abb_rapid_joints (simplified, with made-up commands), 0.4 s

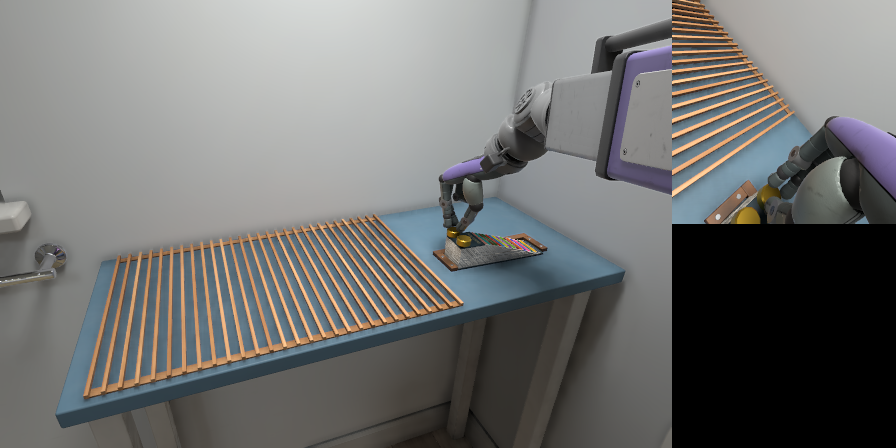R joints 24 78 116 30 -53 -53, 685 -195 73, 0 0 -100, 96 28 0, 6, tips 15 37 122, 23 58 122, 6 57 122, -9 31 78, -18 32 70. Torso joints 692. Base. Camera 147 208 396, 84 -29 -45, -33 -94 -1
MoveAbsJ [24.3,78.5,115.6,29.5,-52.6,-53.4], v10, fine, tool0;
g_MoveTo 5.7;
Set_thumb [14.7,36.9,121.8];
Set_index [23.3,58.2,122.0];
Set_middle [6.2,57.0,122.5];
Set_ring [-8.7,31.2,78.4];
Set_little [-18.2,31.9,70.3];
Set_torso [692.3];
Set_base [0.0,0.0,0.0];

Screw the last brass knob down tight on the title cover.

MoveAbsJ [20.2,77.6,87.9,10.2,-41.7,-16.6], v300, fine, tool0;
g_MoveTo 6.5;
Set_thumb [15.4,36.8,121.4];
Set_index [23.3,58.2,122.5];
Set_middle [6.2,59.2,123.0];
Set_ring [-8.6,30.9,77.9];
Set_little [-17.7,32.5,70.0];
Set_base [-0.2,0.0,0.0];
